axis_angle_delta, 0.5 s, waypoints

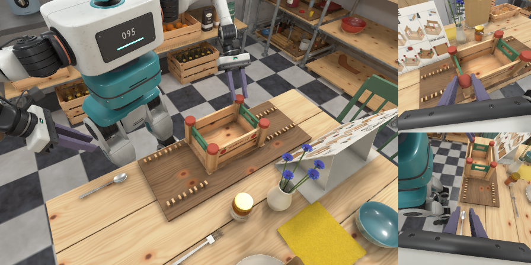R 249 -272 241, 15 55 -82, 96 -27 0, 27. L 403 294 162, 61 -36 -70, -51 -86 0, 40. Base. Camera 774 -357 801, -43 47 -77, 73 68 1

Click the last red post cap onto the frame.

right position: 0.0 0.0 0.0
left position: 0.0 0.1 -1.1; rotation: 0.22 0.73 0.65 0.7; gripper: 3.0
base: 0.0 0.0 0.0
